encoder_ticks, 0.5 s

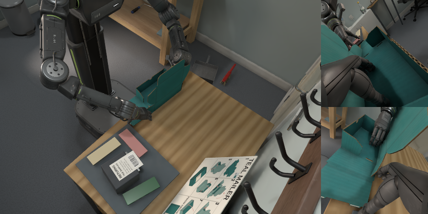R joints 67 47 -97 77 111 -47 -52, 505 -207 850, -17 -6 -98, 34 93 -12, 81, tips 12 -11 103, 18 89 104, 3 89 105, -10 90 102, -24 87 86. L joints 38 23 -55 79 73 -63 -54, 484 26 834, 0 -2 -100, -3 100 -2, 75, tips 13 4 105, 18 -83 105, 4 -83 105, -11 -84 102, -24 -84 88. Torso joints 800. Base. Camera 928 -659 1868, -31 47 -83, 77 64 7
2811,2577,948,2926,3307,1516,1461,81,12,-11,103,18,89,104,3,89,105,-10,90,102,-24,87,86,2483,2305,1420,2946,2875,1332,1435,75,13,4,105,18,-83,105,4,-83,105,-11,-84,102,-24,-84,88,800,0,0,2048

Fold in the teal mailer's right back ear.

2786,2618,905,3136,3168,1666,1607,81,12,-11,103,18,90,104,3,90,105,-11,90,102,-24,87,86,2482,2297,1414,2926,2866,1336,1436,74,16,2,105,18,-83,105,0,-87,106,-11,-84,102,-24,-83,88,799,0,0,2048
